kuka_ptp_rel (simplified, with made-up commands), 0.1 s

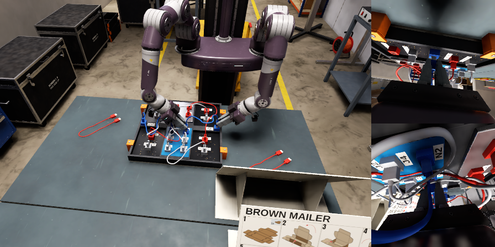R joints 20 44 34 85 -125 -49 22, 425 -179 95, 1 65 -76, -100 2 0, 14. L joints -7 52 19 105 -91 -45 6, 390 -12 92, -5 -71 -70, 100 -7 0, 14. Torso joints 777. Base. Camera 1188 -114 837, -72 -5 -69, -7 100 0

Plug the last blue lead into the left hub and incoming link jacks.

R: GRIP(0.8)
L: PTP_REL {A1 -0.05, A2 -0.10, A3 0.24, A4 0.09, A5 0.51, A6 0.25, A7 -0.62}
L: GRIP(0.0)
